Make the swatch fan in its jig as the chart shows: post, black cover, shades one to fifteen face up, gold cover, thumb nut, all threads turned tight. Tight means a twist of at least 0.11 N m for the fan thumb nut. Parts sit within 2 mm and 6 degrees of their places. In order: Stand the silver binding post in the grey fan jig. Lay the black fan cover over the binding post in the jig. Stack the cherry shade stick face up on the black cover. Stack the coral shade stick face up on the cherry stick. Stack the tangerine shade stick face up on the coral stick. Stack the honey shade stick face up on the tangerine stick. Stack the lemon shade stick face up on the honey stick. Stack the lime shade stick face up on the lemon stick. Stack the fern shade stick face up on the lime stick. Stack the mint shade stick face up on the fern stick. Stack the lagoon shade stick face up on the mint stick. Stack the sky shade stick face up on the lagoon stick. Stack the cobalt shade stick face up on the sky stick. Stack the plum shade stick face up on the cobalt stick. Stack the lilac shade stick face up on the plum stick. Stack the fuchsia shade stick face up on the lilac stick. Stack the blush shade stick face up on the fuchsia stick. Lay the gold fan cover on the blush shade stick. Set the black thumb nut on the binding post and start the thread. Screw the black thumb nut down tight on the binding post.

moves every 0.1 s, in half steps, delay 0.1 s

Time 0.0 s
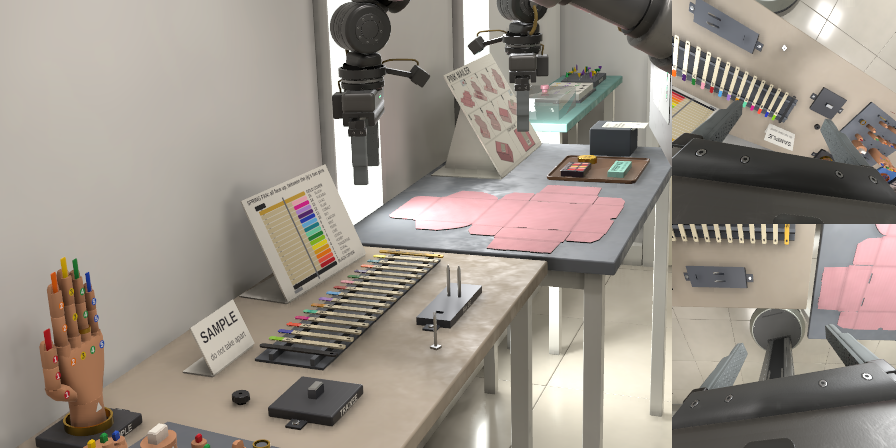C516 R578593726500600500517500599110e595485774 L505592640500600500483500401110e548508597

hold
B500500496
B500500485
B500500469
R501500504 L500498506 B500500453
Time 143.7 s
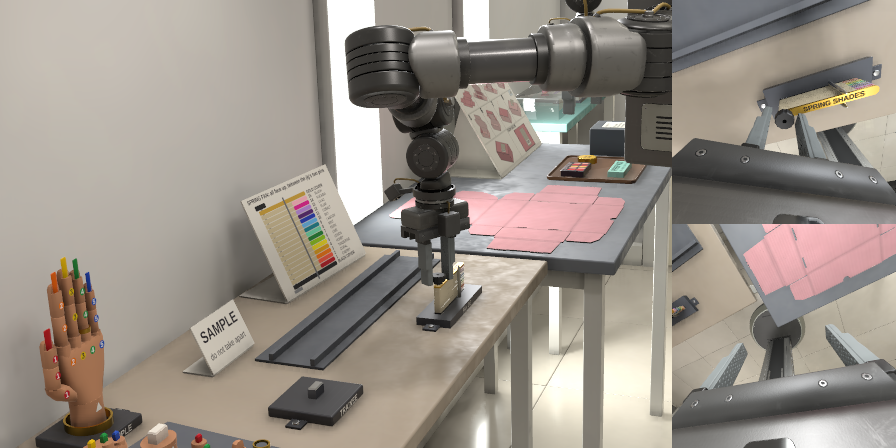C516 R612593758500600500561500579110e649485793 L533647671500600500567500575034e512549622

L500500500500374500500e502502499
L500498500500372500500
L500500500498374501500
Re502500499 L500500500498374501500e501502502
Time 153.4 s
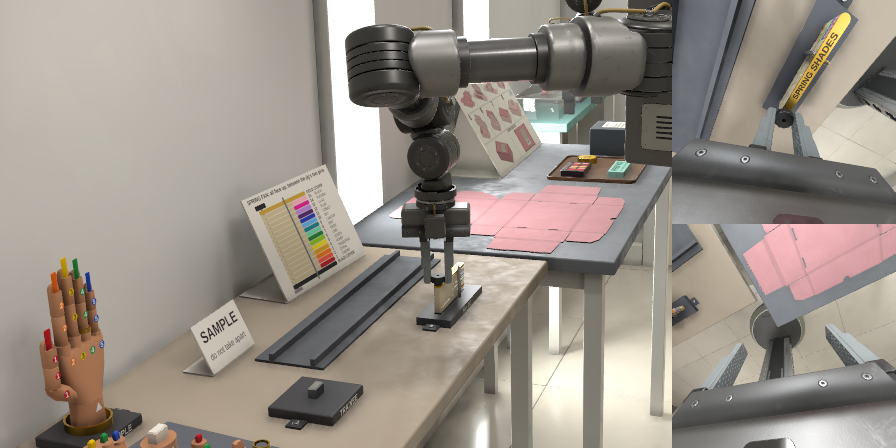C516 R612593758500600500561500579110e649484792 L533647671500600500594500465024e512549622

L500502500500628500500
L500502500500628500500e500498500
L500502500500628500500
L500502500499620498500e499490504
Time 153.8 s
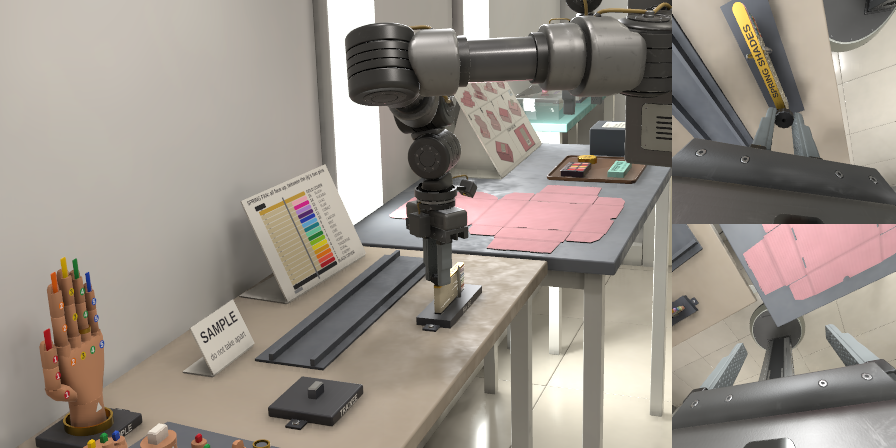C516 R613593758500600500561500579110e649485793 L533647671500600500532500405024e512548623

L500502500499578498500
L500502500500534500500
L500502500
hold
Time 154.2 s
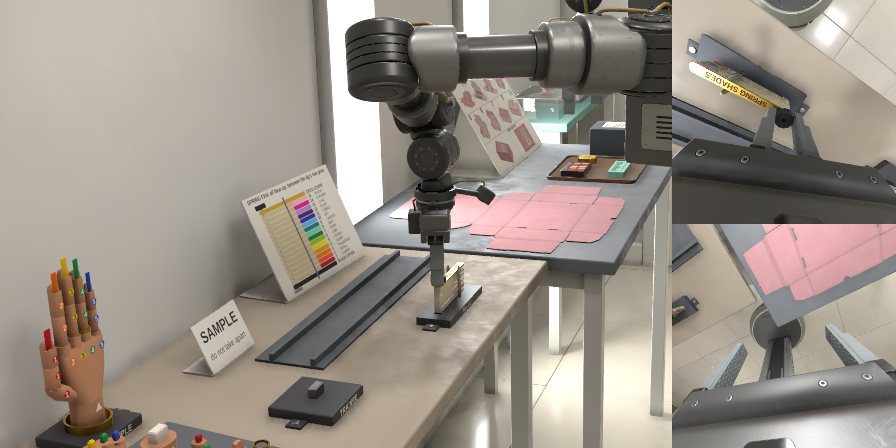C516 R612593758500600500561500579110e649485793 L533647671500600500487500401024e512547623

hold
L500502500500498500510
L500500500500488500500
L500500500500448500500
L500498500500406500500
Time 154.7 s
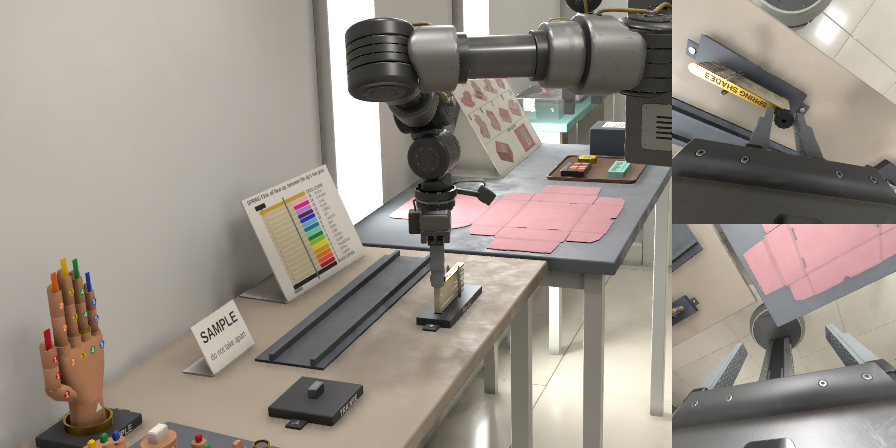C516 R612593758500600500561500579110e649485793 L533647671500600500493500400034e512547623

L500498500500382500500
L500500500500376500500e500500500
L500500500500376500500
L500500500500376500500
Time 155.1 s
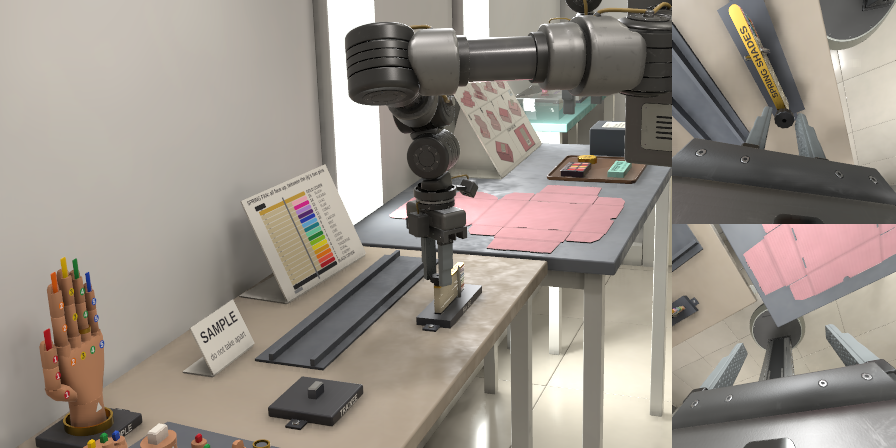C516 R612593758500600500561500579110e649484793 L533647671500600500566500425034e512548623

L500500500500374500500
L500500500500376500500e502504499
L500500500500376500500
L500498500500376500500
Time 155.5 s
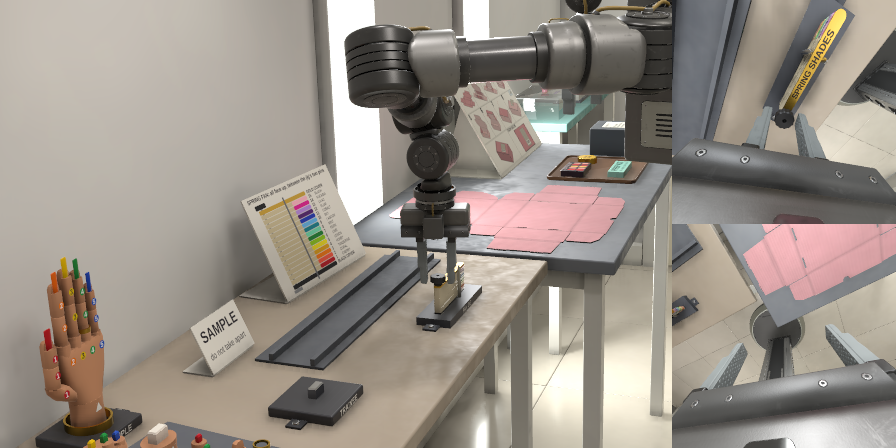C516 R612593758500600500561500579110e650485792 L533647671500600500600500502034e512549622

L501498502500376500500e501500502
L502500499498376501500
L500500500498376501500
L500500500500384500492
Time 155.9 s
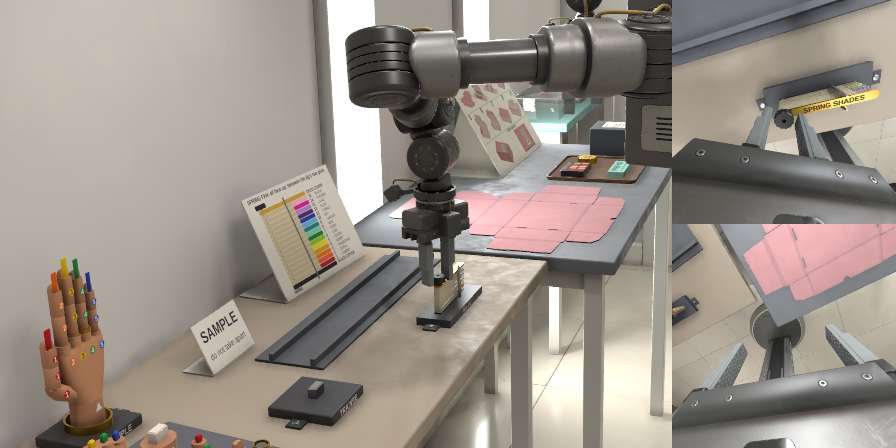C516 R612593758500600500561500579110e650485792 L533647671500600500564500577034e512549622

L500500500500422500500
L500500500500472500500
L500502500500534500492e499494504
L500502500500584500500
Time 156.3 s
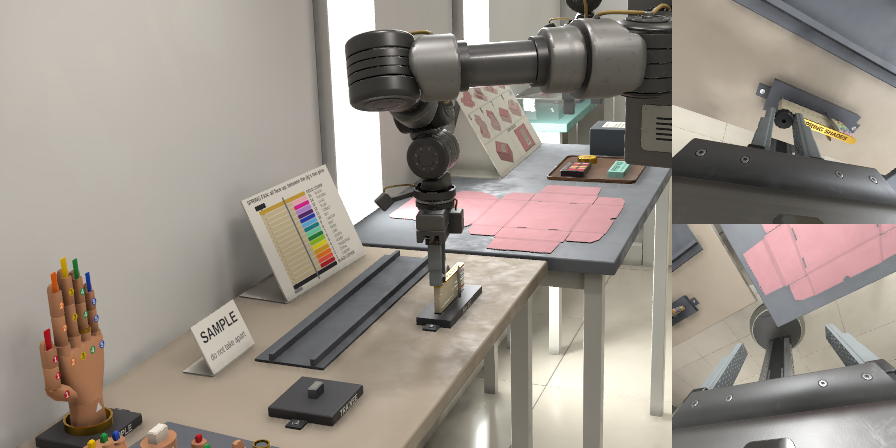C516 R612593758500600500561500579110e650485792 L533647671500600500526500596025e512550622

L500502500500610500500
L500502500500614500500
L500502500500614500492e499494504
L500502500500616500500
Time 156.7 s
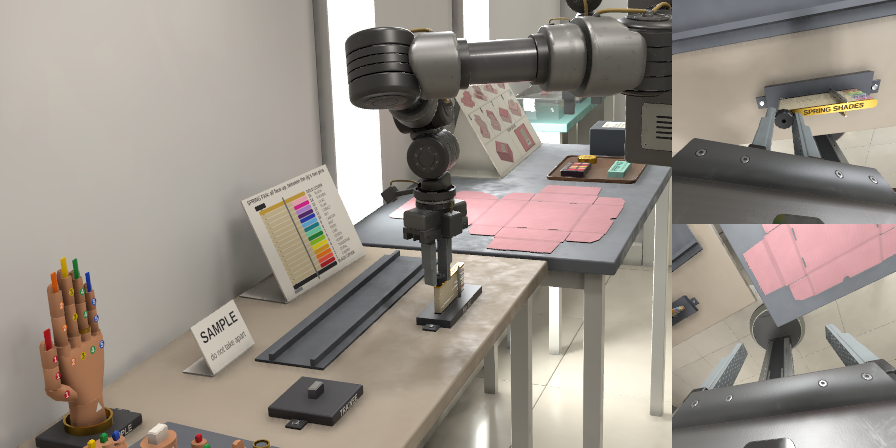C516 R613593758500600500561500579110e649485793 L533647671500600500584500554024e512549622

L500502500500614500500
L500502500500614500500
L499502498500616500500e499498498
L499502498502612499500
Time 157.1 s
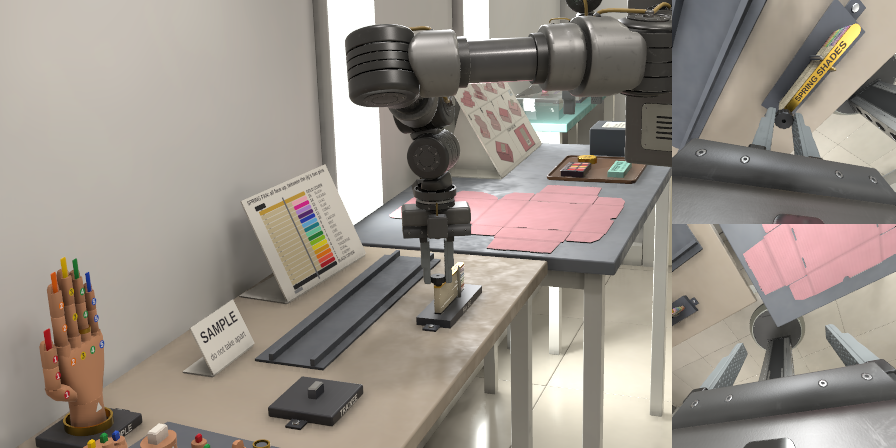C516 R613593758500600500561500579110e649485793 L533647671500600500598500478024e512549623

L500502500500600500500e499494504
L500502500500586500500
L500502500500568500500
L500502500500550500500
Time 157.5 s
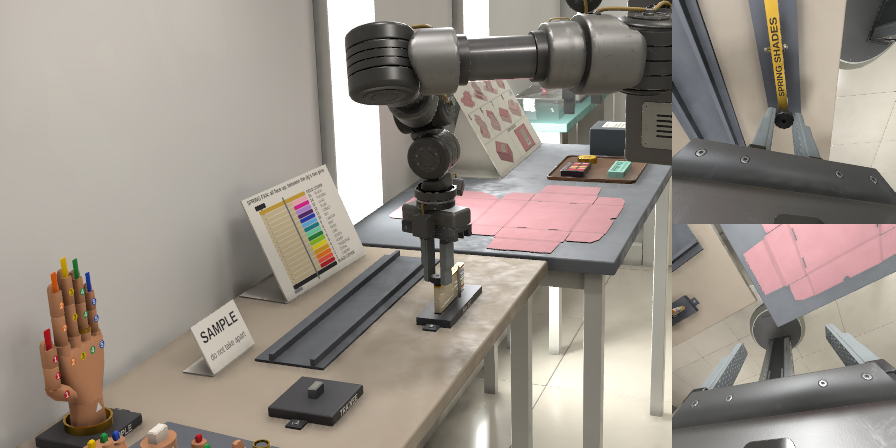C516 R612593758500600500561500579110e649484793 L533647671500600500563500423024e512548623

L500502500500528500500
hold
hold
hold
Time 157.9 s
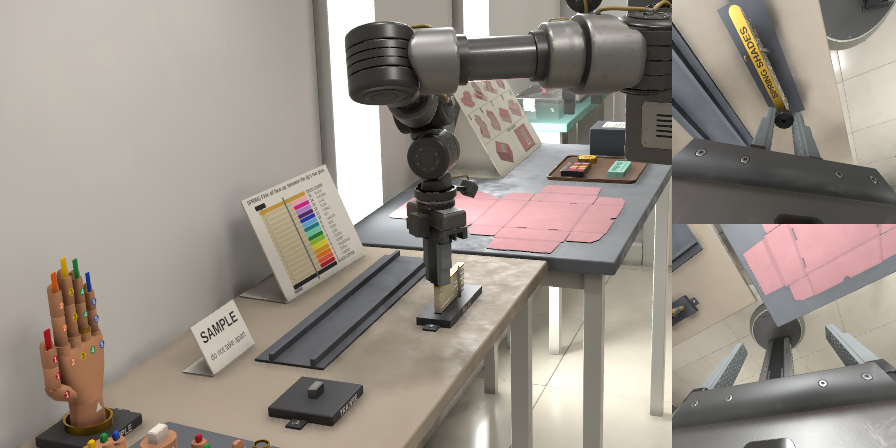C516 R613593758500600500561500579110e649484793 L533647671500600500549500413024e512548623

L500502500500538500500
L500502500500574500500e500498500
Re504502499 L500502500500576500500
L500502500500556500500
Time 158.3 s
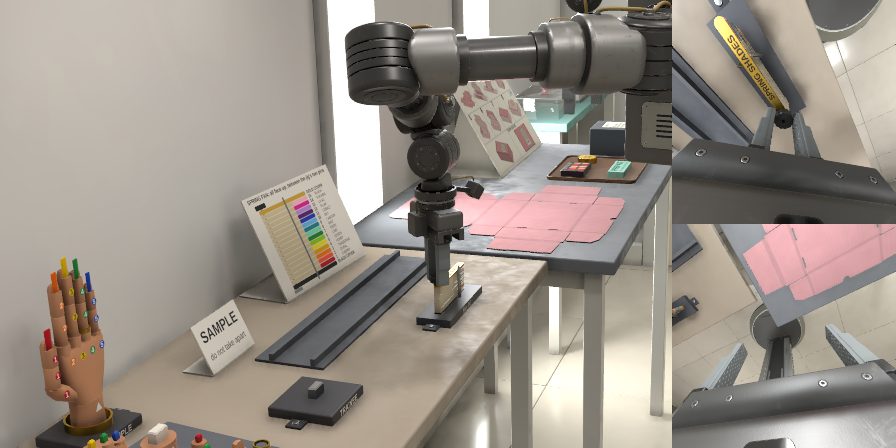C516 R613593758500600500561500579110e650485792 L533647671500600500521500402026e512548623

L500502500500530500500
hold
hold
hold
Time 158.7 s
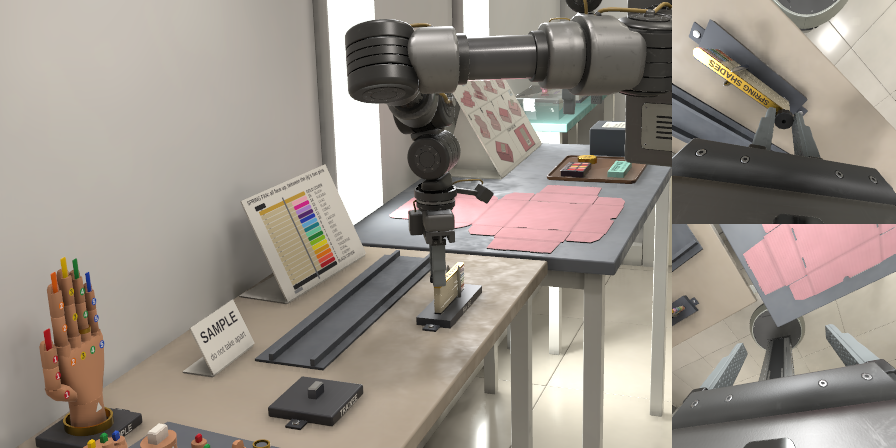C516 R613593758500600500561500579110e649485793 L533647671500600500503500400024e512547623

L500502500500500500516
hold
hold
hold
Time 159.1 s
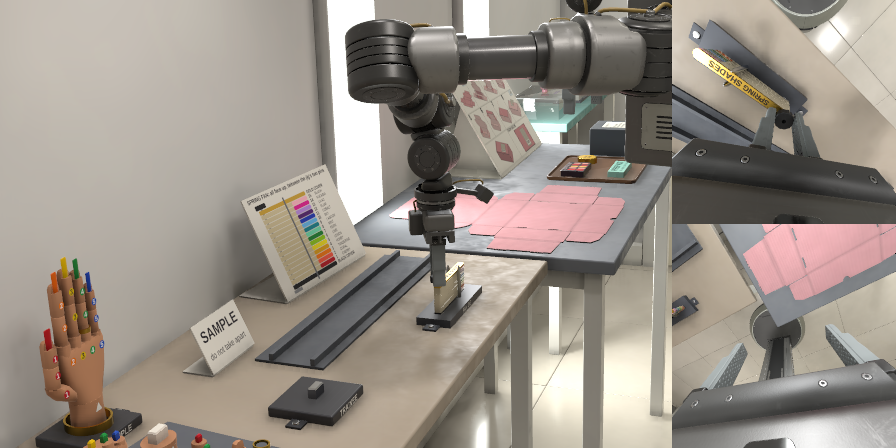C516 R613593758500600500561500579110e649485793 L533647671500600500502500400035e512548623

hold
L500498500
L500494500
L500484500
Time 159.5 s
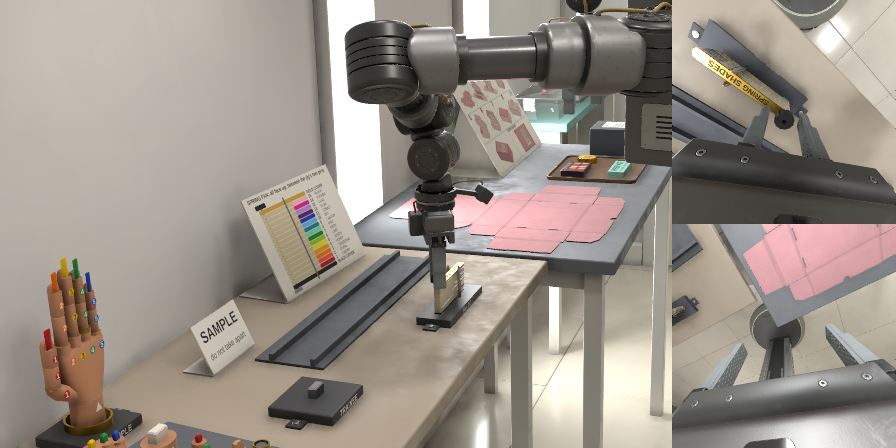C516 R612593758500600500561500579110e649485792 L533647671500600500503500400040e512547623

L500468500
L500444500
L500422500
L500410500e509436482
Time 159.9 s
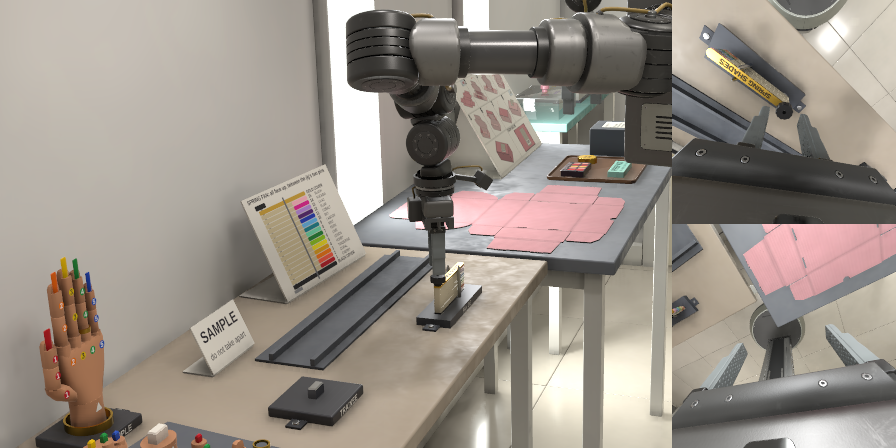C516 R612593758500600500561500579110e649485793 L533637671500600500503500400040e512541621

L502414499e512436484
L500434500
L500458500
L500480500
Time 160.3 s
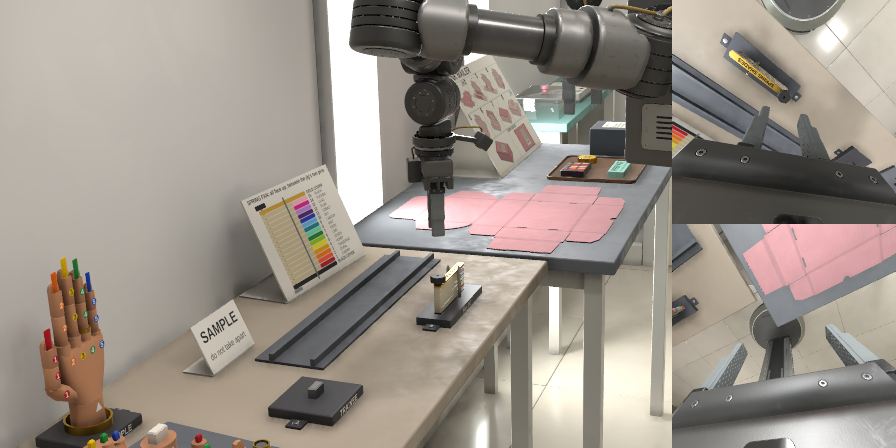C516 R613593758500600500561500579110e649485792 L533623671500600500503500400040e515531618

L500494500
hold
hold
hold
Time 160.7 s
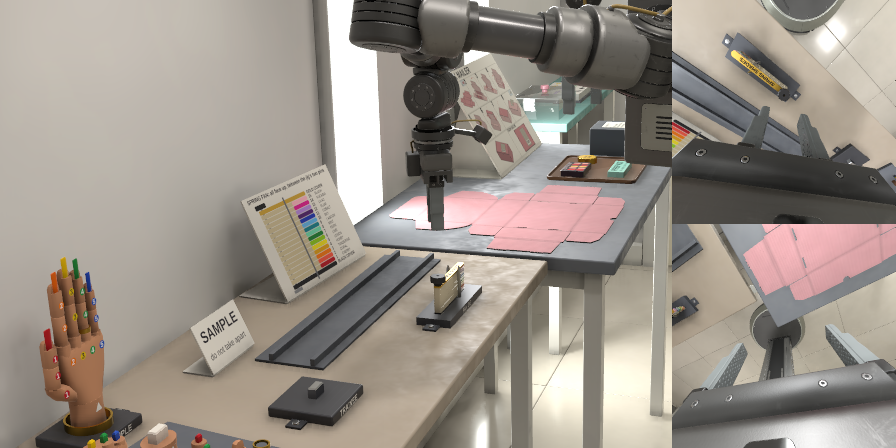C516 R612593758500600500561500579110e649485792 L533622671500600500503500400040e515530618

hold
hold
hold
hold
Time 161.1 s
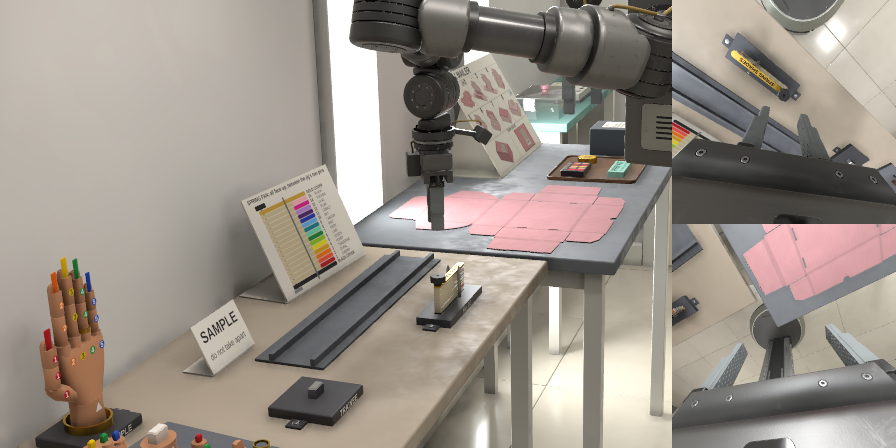C516 R612593758500600500561500579110e649485792 L533622671500600500503500400040e515530618

hold
hold
hold
hold
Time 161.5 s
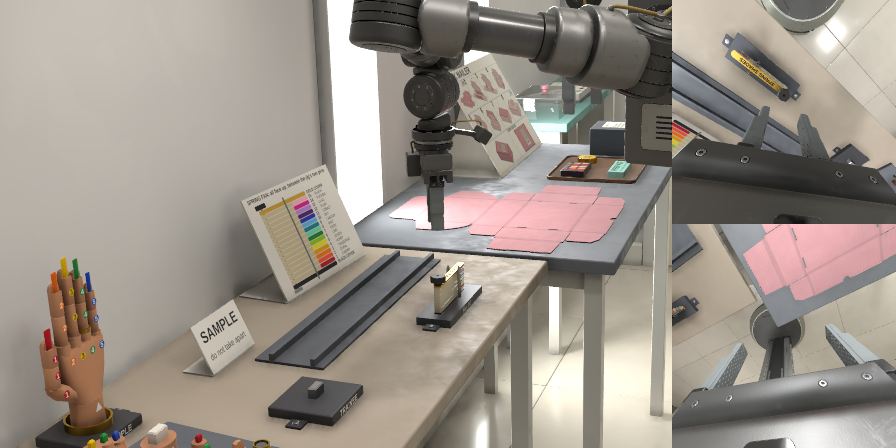C516 R612593758500600500561500579110e649485792 L533622671500600500503500400040e515530618

done
